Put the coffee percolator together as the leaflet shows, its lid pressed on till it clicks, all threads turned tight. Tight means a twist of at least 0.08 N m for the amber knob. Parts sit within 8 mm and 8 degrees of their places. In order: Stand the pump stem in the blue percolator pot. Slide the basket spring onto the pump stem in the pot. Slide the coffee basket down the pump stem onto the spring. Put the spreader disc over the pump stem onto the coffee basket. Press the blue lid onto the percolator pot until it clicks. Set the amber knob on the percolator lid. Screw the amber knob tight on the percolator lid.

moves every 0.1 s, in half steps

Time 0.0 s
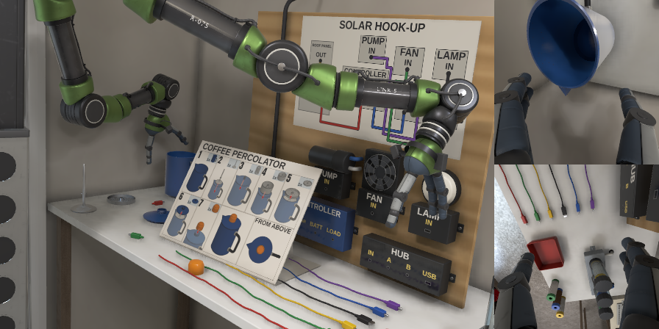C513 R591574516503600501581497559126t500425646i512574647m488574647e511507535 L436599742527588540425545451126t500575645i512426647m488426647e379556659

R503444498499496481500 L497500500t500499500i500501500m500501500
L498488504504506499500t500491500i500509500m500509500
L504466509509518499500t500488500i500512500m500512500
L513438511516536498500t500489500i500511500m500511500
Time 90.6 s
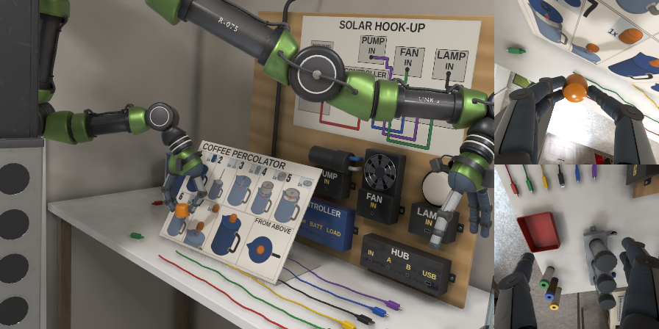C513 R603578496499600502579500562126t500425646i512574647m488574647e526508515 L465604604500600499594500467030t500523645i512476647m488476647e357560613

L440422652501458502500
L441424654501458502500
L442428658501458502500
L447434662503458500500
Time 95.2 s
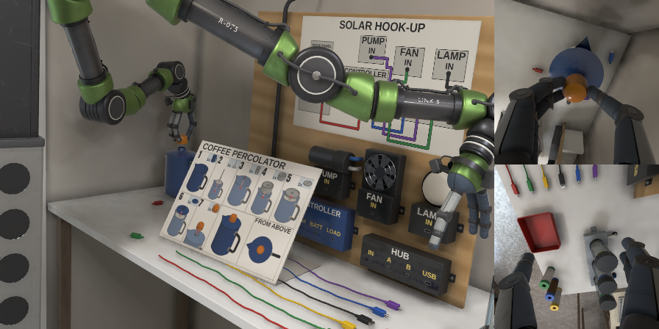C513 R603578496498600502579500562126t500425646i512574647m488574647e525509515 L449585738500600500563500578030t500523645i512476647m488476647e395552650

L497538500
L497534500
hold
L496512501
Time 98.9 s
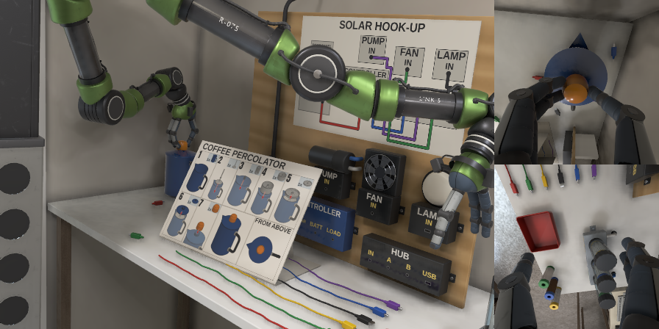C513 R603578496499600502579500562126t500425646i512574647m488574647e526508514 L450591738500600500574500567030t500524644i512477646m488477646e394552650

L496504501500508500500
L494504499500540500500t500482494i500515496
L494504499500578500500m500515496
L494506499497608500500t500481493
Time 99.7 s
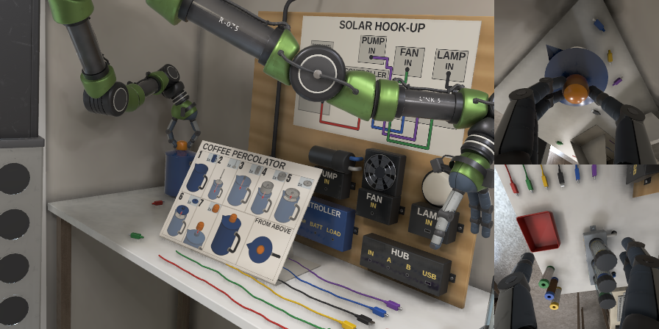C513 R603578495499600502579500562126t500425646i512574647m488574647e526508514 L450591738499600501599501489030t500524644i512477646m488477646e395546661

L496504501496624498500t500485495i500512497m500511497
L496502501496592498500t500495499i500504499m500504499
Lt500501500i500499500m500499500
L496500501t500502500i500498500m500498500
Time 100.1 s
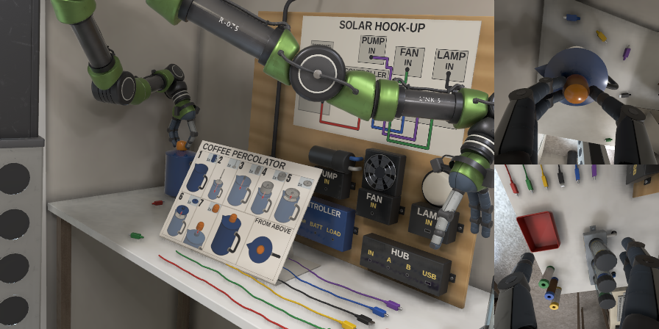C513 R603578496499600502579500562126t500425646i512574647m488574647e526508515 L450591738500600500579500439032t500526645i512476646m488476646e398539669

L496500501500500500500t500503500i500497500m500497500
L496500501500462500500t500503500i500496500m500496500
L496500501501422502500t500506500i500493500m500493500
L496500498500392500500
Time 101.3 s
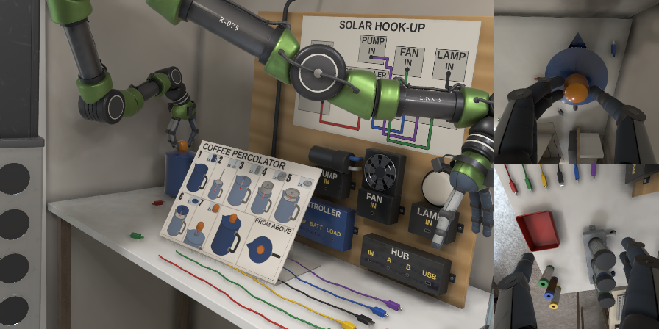C513 R604578495499600502579499562126t500425646i512574647m488574647e526507514 L450591738500600500577500564035t500527646i512475647m488475647e394552651

Lt500499500i500501500m500506500
L496502501t500496499i500504499m500504499
Lt500487496i500511497m500509497
Lt500480493i500516495m500514495
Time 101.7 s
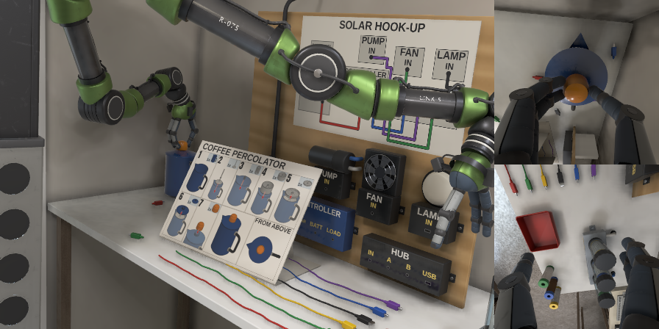C513 R604578495499600502579499562126t500425646i512574647m488574647e526508514 L450591738500600500574500567032t500526646i512476647m488477647e394552650

Lt500484494i500513496m500511496
Lt500484495i500514496m500512496
L496504501t500484495m500513496
L496504501500506500500
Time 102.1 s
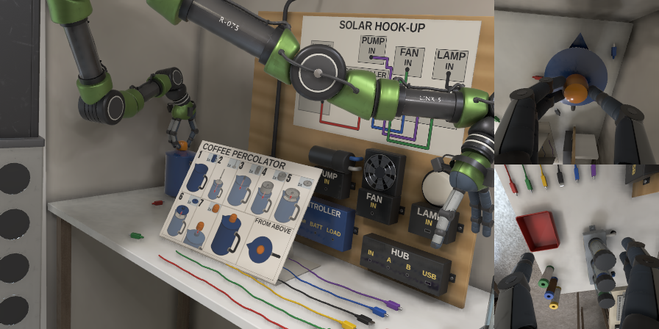C513 R604578496499600502579499562126t500425646i512574647m488574647e526508514 L450591738500600500575500567030t500524645i512476647m488477647e394552650

L496506501500540500500
L496506501498578501500t500483494i500515495
L496506501497608500500m500514496
L494506502499622498500t500481493i500517494m500516495
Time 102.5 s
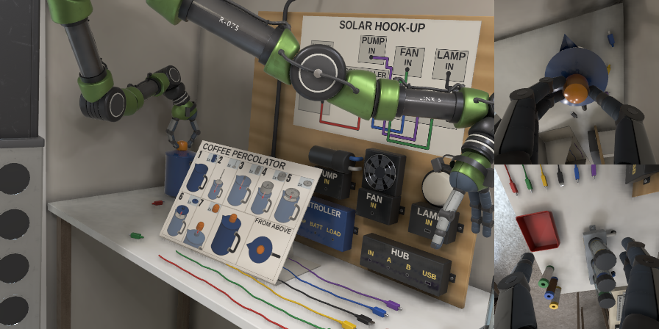C513 R604578495499600502579499562126t500425646i512574647m488574647e526508514 L450591738499600500595501533030t500524645i512477647m488477647e394550654

L494506502499628498500t500479492i500518494m500517494
L494506502499630498500
L496504501499630498500
L496504501498624497500t500484495i500514496m500513496
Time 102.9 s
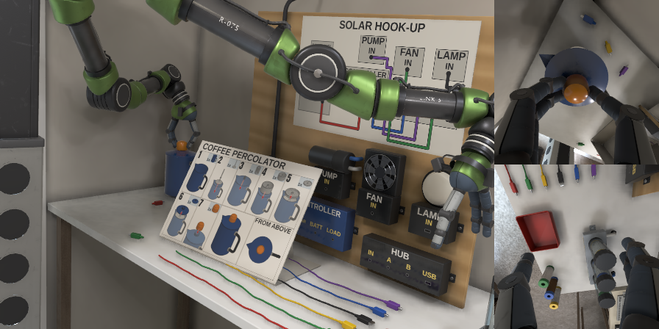C513 R604578495499600502579499562126t500425646i512574647m488574647e526508514 L450591738499600501593501464030t500524645i512477647m488478646e396544663

L497504502496590498500t500494499i500505499m500504499
L497502502497552500500t500501500i500499500m500499500
L496500501t500502500i500498500m500498500
L496500501500500500500t500503500i500497500m500497500
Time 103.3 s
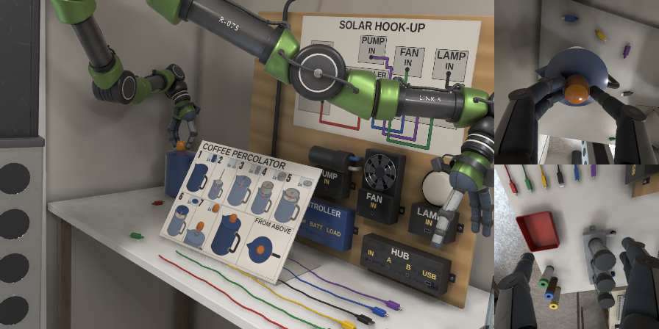C513 R604578496499600502579499562126t500425646i512574647m488574647e526508515 L449591738500600500578500437035t500527645i512475647m488476647e398539670

L496500501500462500500t500503500i500496500m500496500
L496500501500424500500t500507500i500493500m500492500
L496500498500392500500t500507500
L496500498500378500500t500504500
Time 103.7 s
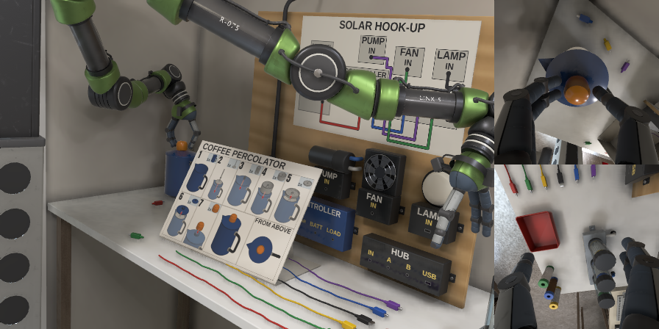C513 R604578496499600502579499562126t500425646i512574647m488574647e526508514 L449591739499600500596501472048t500534645i512469647m488469647e396543665

L498500497502372499500t500501500
L498502497502372499500t500496500i500505500m500505500
L499502498502370499500t500495500m500505500
L498502501500378497500i500505500m500505500
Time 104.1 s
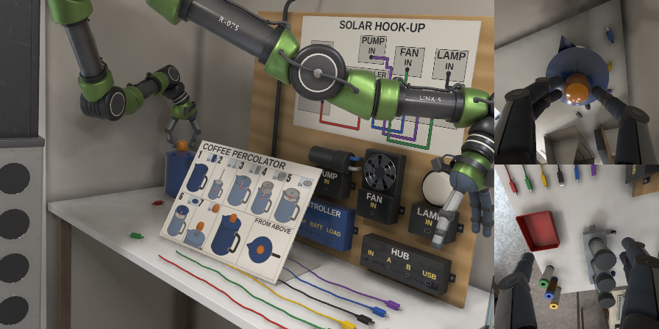C513 R604578495499600502579499562126t500425646i512574647m488574647e526508514 L449591738499600499591502541042t500531645i512472647m488472647e394550655

L498502504502410496500t500495500i500505500m500505500
R506440501 Lt500495500i500505500m500505500
L497504502502478499500t500495500i500505500m500505500
Lt500495500i500505500m500505500
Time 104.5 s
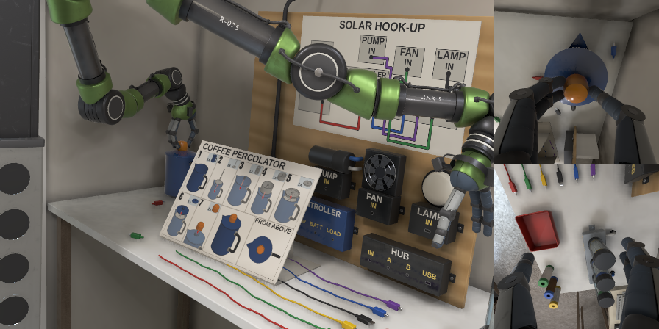C513 R604577496500600502579499562126t500425646i512574647m488574647e526507515 L450591738500600500575500566033t500526645i512476647m488476647e394552651

Lt500497499i500504499m500503499
Lt500489497i500510497m500509497
Lt500482493i500515495m500515495
Lt500479492i500517494m500516495
Lt500479492i500518494m500517495
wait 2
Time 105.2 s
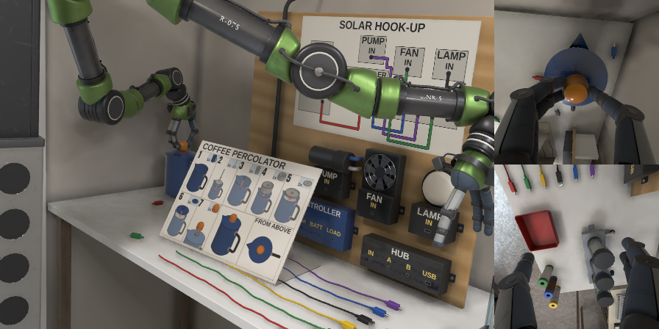C513 R604577496500600502579499562126t500425646i512574647m488574647e526507514 L450591738500600500575500567029t500524645i512477647m488478646e394552650

L496500498
hold
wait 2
L496502501
L496504501500506500500
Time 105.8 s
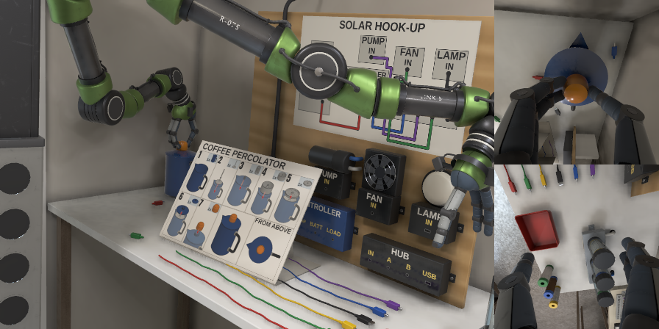C513 R604577495500600502579499562126t500425646i512574647m488574647e526507514 L450591738500600500575500567029t500524645i512477647m488478646e394552650

L496506501500540500500
L496506501498578501500
L494506499498608501500
L494506502499622498500
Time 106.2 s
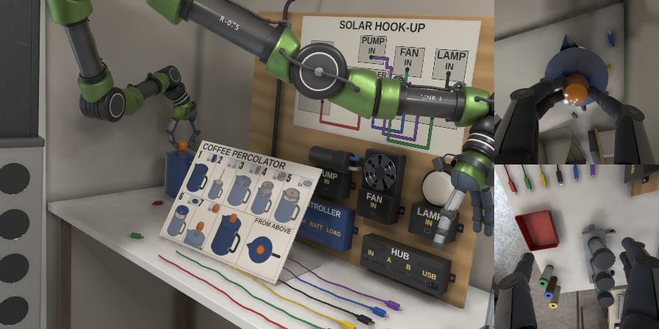C513 R604577495500600502579499562126t500425646i512574647m488574647e526507514 L450591738498600500595501532029t500524645i512477647m488478646e394550654

L496506501499628498500
L496506501498630497500
L496504501499630498500
L496504501498624497500t500485495i500513496m500513496
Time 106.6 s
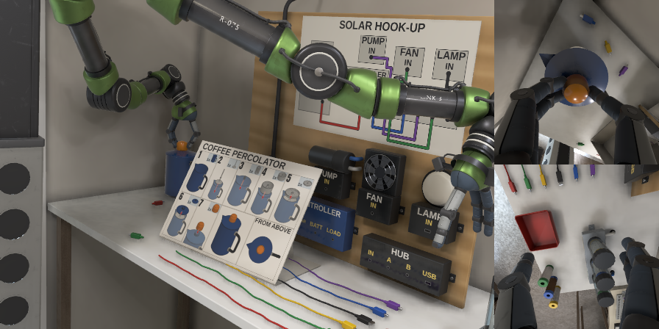C513 R604577495500600502579499562126t500425646i512574647m488574647e526507514 L450591738499600501593501464029t500524645i512477646m488478646e396544663

L496502501499590498500t500495499i500505499m500504499
L496500501497552500500t500501500i500499500m500499500
Lt500502500i500498500m500498500
L496498501498500501500t500503500i500497500m500497500
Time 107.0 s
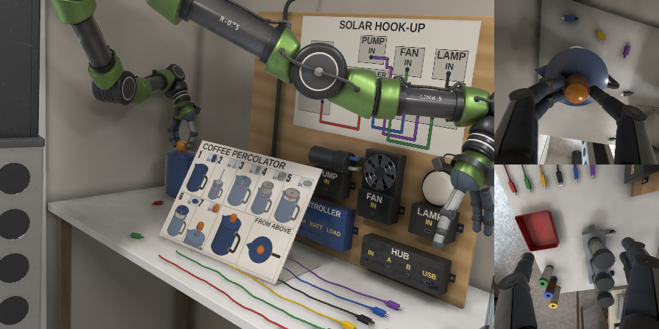C513 R604577496500600502579499562126t500425646i512574647m488574647e526507514 L450591738500600500578500437034t500527645i512476647m488476647e398539669

L496500501500462500500t500503500i500496500m500496500
L494500499500424500500t500507500i500492500m500492500
L496502498500392500500
L496500498502378499500t500503500
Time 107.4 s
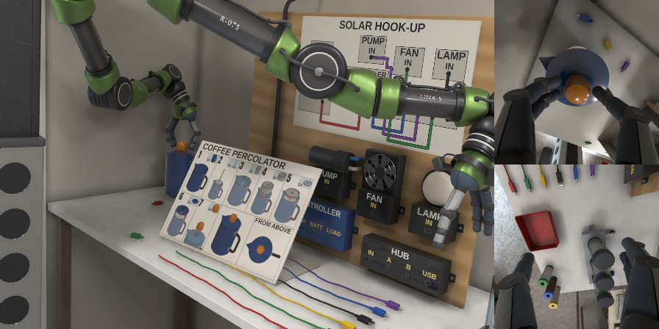C513 R604577496500600502579499562126t500425646i512574647m488574647e526507514 L449591738499600500596501472047t500533645i512469647m488469647e396543665

L496500498502372499500
L496500498502370499500t500497501i500505500m500505500
L497502500500370497500t500496501m500505500
L498502501500378497500t500496500i500505500m500505500
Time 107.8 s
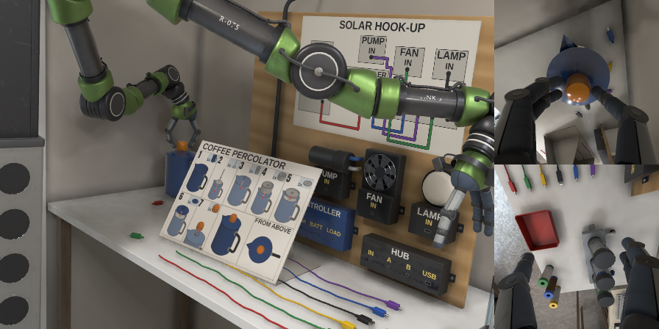C513 R604577495500600502579499562126t500425646i512574647m488574647e526507514 L449591738499600499591501541041t500530646i512472647m488472647e394550655

L500504503502410496500t500495500i500505500m500505500
Lt500495500i500505500m500505500
Lt500498500i500505500m500505500
Lt500501500i500505500m500505500
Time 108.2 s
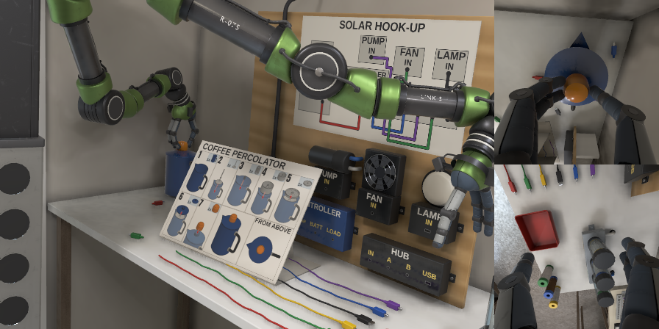C513 R604577495500600502579499562126t500425646i512574647m488574647e526507514 L450591738500600500575500566034t500527646i512476647m488476647e394552650

Lt500498500i500501500m500501500
Lt500489497i500506498m500506498
Lt500481494i500512496m500512496
Lt500477491i500517494m500516494
hold
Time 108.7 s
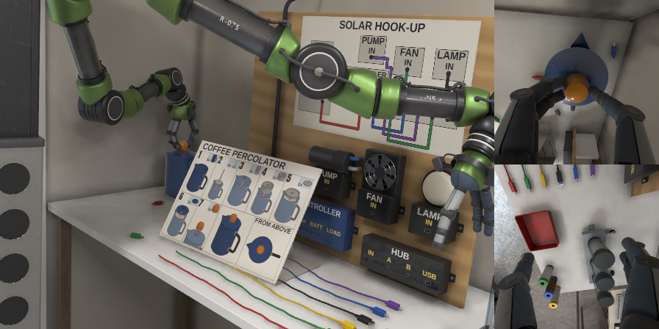C513 R604577495500600502579499562126t500425646i512574647m488574647e526507514 L450591738500600500575500566031t500525645i512477647m488478646e394552650

Lm500516495
L494504499500506500500
L494504499498538501500
L494504499498576501500
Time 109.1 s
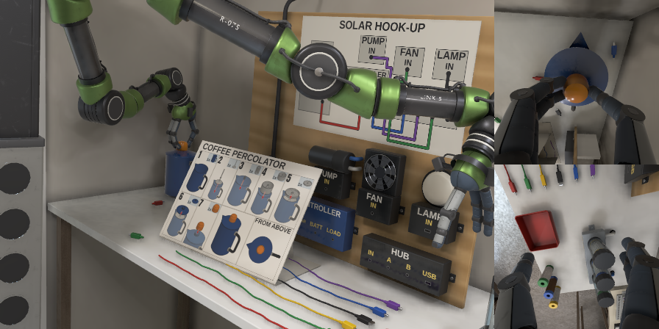C513 R604577495500600502579499562126t500425646i512574647m488574647e526507514 L450591738500600500578500563030t500525645i512477646m488478646e394552650

L496504501500608500500
L494506502499622498500
L495506504499628498500
L497506502499630498500
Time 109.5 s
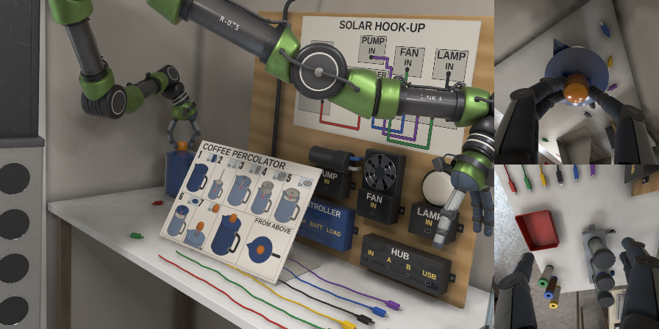C513 R604577495500600502579499562126t500425646i512574647m488574647e526507514 L450591738499600500600501507030t500525645i512477646m488478646e395548658

L497504502499630498500
L496504501498624497500t500484495i500513496m500512496
L496502501498590497500t500495499i500505499m500504499
L496500501497552500500t500501500i500499500m500499500
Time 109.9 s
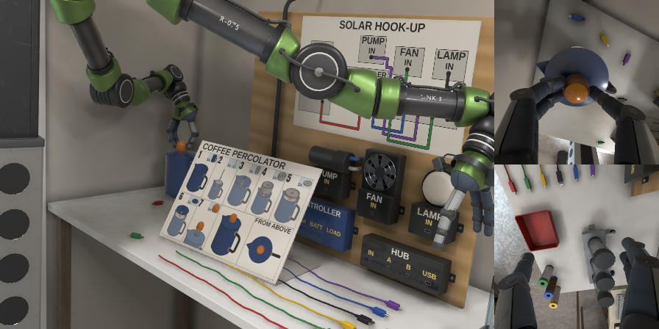C513 R604577495500600502579499562126t500425646i512574647m488574647e526507514 L450592738500600501583501445031t500525645i512477646m488477646e398541668

Lt500502500i500498500m500498500
L496498501498502501500t500503500i500497500m500497500
L496500501500464500500t500503500i500496500m500496500
L497500500500424500500t500507500i500492500m500492500
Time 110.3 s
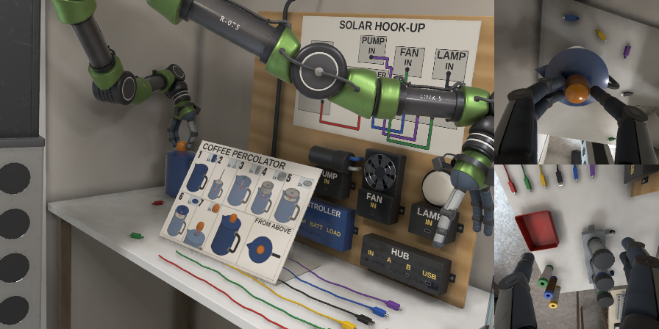C513 R604577496500600502579499562126t500425646i512574647m488574647e526507514 L450591738499600500580500440038t500529645i512474647m488474646e398540669

L496502498500392500500t500505500
L496500498502376499500t500503500
L496500498502372499500
L497500500502370499500t500497501i500505500m500504500
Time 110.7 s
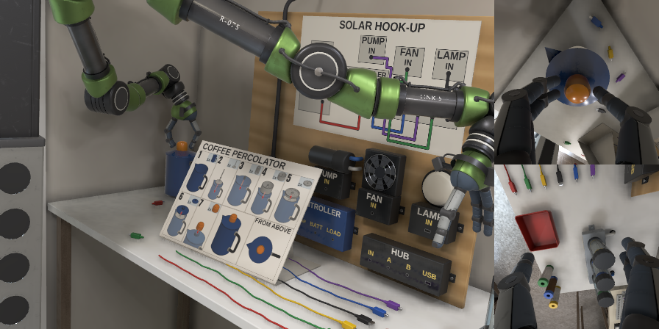C513 R604577495500600502579499562126t500425646i512574647m488574647e526507514 L449591738498600500600502498049t500534645i512468647m488468646e395547659

L497502500500370497500t500496501i500505500
L498502501500378497500t500496500i500505500m500505500
L500502503502410496500t500495500i500505500m500505500
L500502503t500495500i500505500m500505500
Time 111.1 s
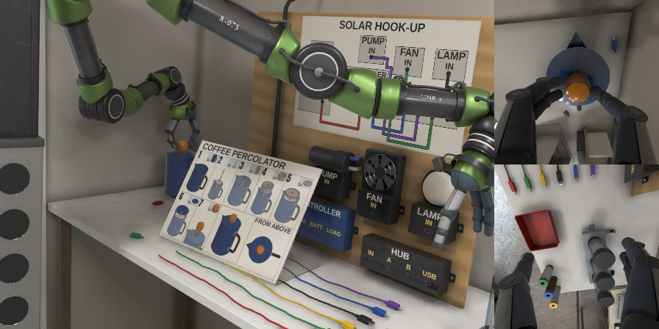C513 R604577495500600502579499562126t500425646i512574647m488574647e526507514 L449591738500600499581501559039t500529645i512473647m488473646e394551651

Lt500495500i500505500m500505500
Lt500499500i500505500m500505500
Lt500501500i500501500m500505500
Lt500495499i500504499m500502500
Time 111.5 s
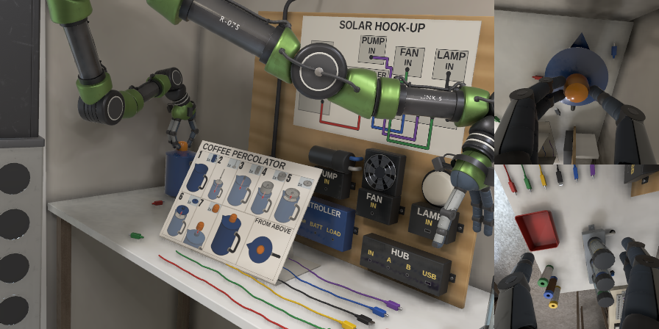C513 R604577496500600502579499562126t500425646i512574647m488574647e526507514 L450591738500600500575500566034t500527646i512476647m488477647e394552650

Lt500486496i500509497m500507498
Lt500478492i500515495m500513495
Lt500477491i500517494m500515494
Li500518494m500516494
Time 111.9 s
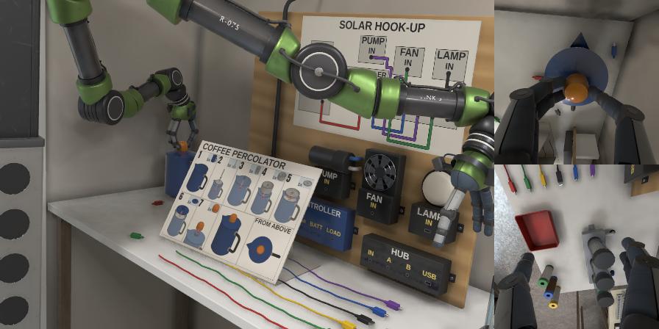C513 R604577495500600502579499562126t500425646i512574647m488574647e526507514 L450591738500600500575500566030t500524645i512477646m488478646e394552650

L496502501
L496504501
L494506499500520500500
L494506499498558501500
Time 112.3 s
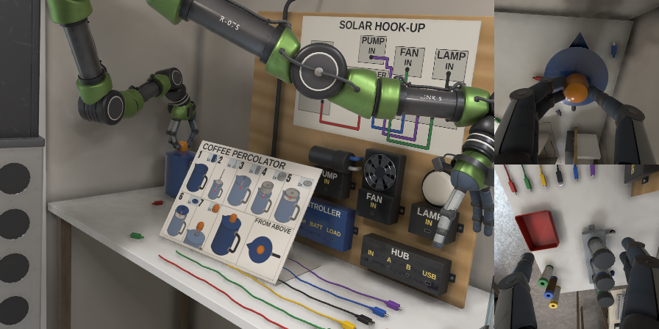C513 R604577495500600502579499562126t500425646i512574647m488574647e526507514 L450591738500600500578500563029t500524645i512477646m488478646e394552650

L494506499498594501500
L496506501500616500500
L495506504499626498500
L497506502499630498500
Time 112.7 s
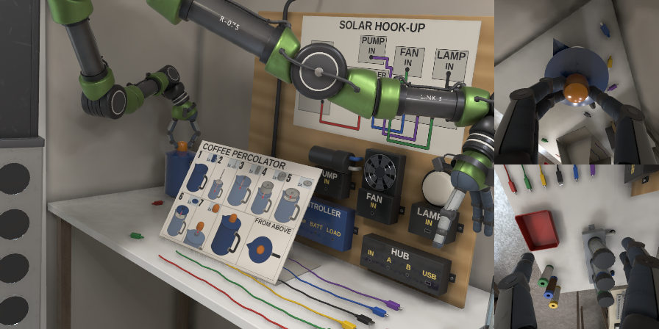C513 R604577495500600502579499562126t500425646i512574647m488574647e526507514 L450592738499600500600501507029t500524645i512477646m488478646e394549657

L496506501499630498500
L496504501499630498500
L496504501498610497500t500489497i500509498m500508498
L497502502496572498500t500501500i500501500m500501500
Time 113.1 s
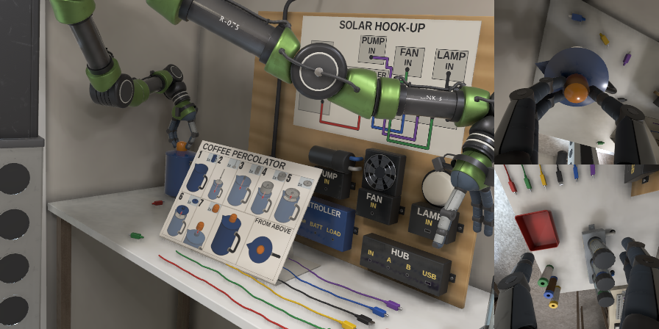C513 R604577495500600502579499562126t500425646i512574647m488574647e526507514 L449592738500600501583501445030t500525645i512477647m488478646e397542667

Lt500501500i500499500m500499500
L497500502t500502500i500497500m500497500
L497500500500480500500t500503500i500496500m500496500
L496500501500434500500t500507500i500492500m500492500
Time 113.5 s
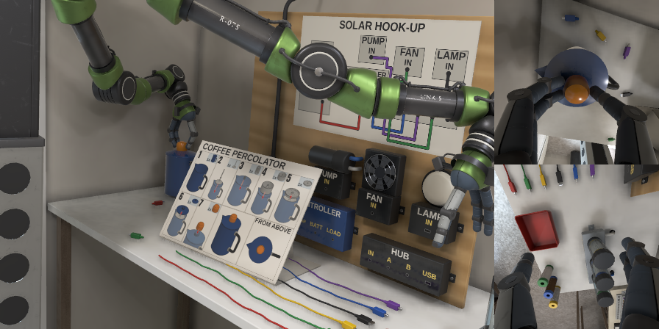C513 R604577496500600502579499562126t500425646i512574647m488574647e526507514 L450592738500600500581500441037t500528645i512473647m488474646e398539669

L496500498500392500500t500508500m500493500
L495500496500366500500t500504500
L495500496502358499500
L496500498502354499500
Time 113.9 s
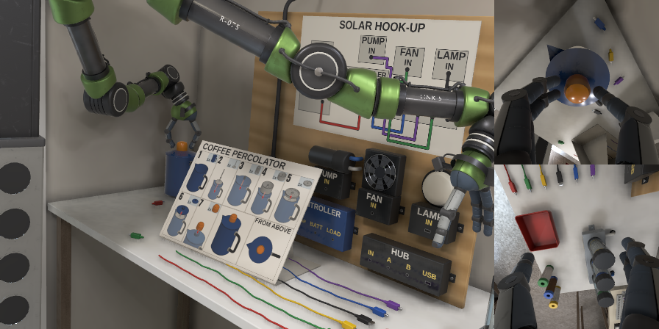C513 R604577495500600502579499562126t500425646i512574647m488574647e526507514 L449592738499600500600501507049t500534645i512467647m488468646e395547659

L497500500502354499500t500496501i500505500m500505500
L498502501502352499500m500505500
L500502503503378498500t500496500i500505500
L501502504503420498500t500495500i500505500m500505500
